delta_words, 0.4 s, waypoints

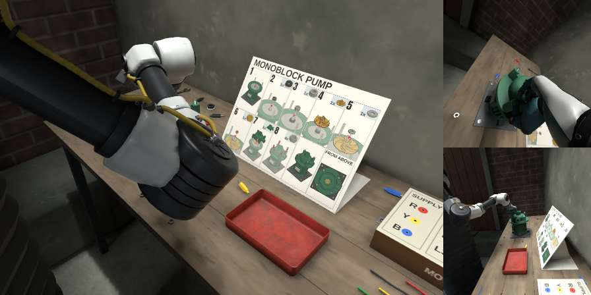R -156 398 717, 1 100 8, -48 -7 87, 6, tips 17 31 106, 19 61 108, 7 44 64, -10 41 58, -22 41 52. Base. Camera 592, -1 57 82, 100 1 0

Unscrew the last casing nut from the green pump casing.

R right 1 near 1 tipaway 1 cw 45 tipleft 4 open 3t500499500i499504500m500500506r500500503l500500503 B500500500
